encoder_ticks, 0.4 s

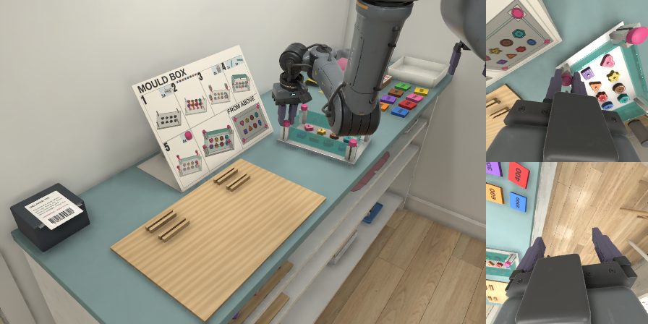R joints 36 -4 -7 66 3 -103 5, 618 -169 197, 0 0 -100, 0 -100 0, 94. L joints 5 0 12 91 62 -88 -53, 429 398 77, 13 5 -99, 35 -94 0, 22. Torso joints 651. Base. Camera -659 387 655, 82 11 -57, 14 -99 1
2455,1999,1968,2805,2080,881,2110,94,2109,2052,2182,3087,2750,1050,1441,22,651,0,0,2048

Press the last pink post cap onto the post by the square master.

2456,1999,1968,2805,2080,880,2110,94,2108,2045,2190,3091,2744,1057,1439,37,650,0,0,2048
